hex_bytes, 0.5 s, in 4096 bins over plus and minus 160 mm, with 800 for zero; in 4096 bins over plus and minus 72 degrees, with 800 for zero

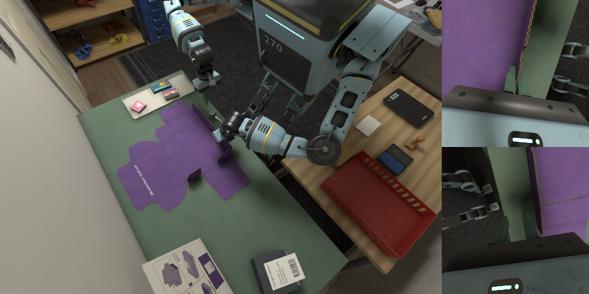R -20 753 666, 14 97 -20, -80 -1 -60, 30. L 28 822 504, -21 94 28, 80 1 60, 3. Base. Camera 857, 4 87 48, 100 -4 0

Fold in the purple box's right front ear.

5E38579DA8027D5803BB0800800800800800800FFC800800800
